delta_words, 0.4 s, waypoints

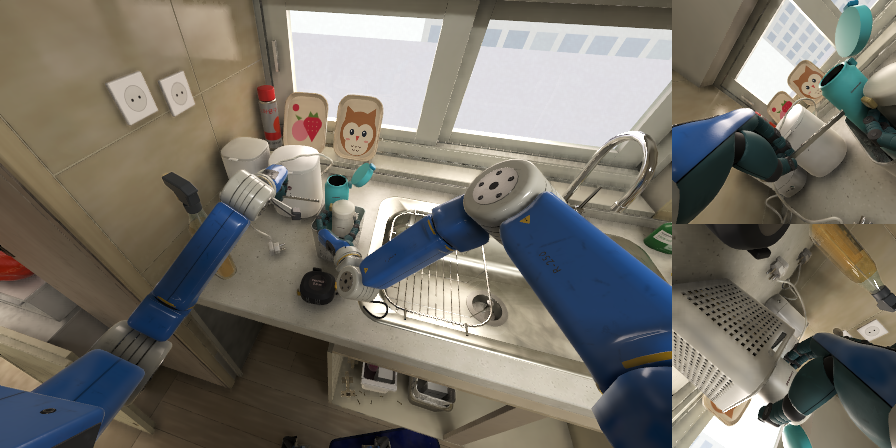R 25 515 529, 35 3 94, -94 0 35, 63, tips 15 6 125, 21 83 125, 4 84 125. L -139 442 545, -7 91 40, -12 39 -91, 0, tips 16 -39 124, 21 -52 125, 5 -52 125. Base. Head 0 45. Camera 1593, 1 71 71, 100 -1 0

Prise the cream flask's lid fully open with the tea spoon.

R close 7t500500500i501497500m500492500 L right 0t504481492i498514493m500507496 B500500500
